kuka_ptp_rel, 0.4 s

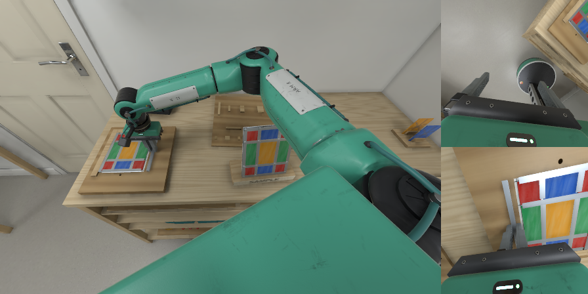R joints 89 15 -101 88 -90 79 -81, 592 10 36, 0 0 -100, 45 90 0, 9. L joints 126 83 -100 127 110 -108 47, 384 402 274, 0 0 -100, 0 -100 0, 110. Torso joints 585. Base. Head -28 52. Camera 121 -33 549, 54 -29 -79, -47 -88 0

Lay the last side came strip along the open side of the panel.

R: PTP_REL {A1 0.00, A2 -0.06, A3 0.02, A4 -0.11, A5 0.12, A6 0.10, A7 -0.02}
R: GRIP(23.8)
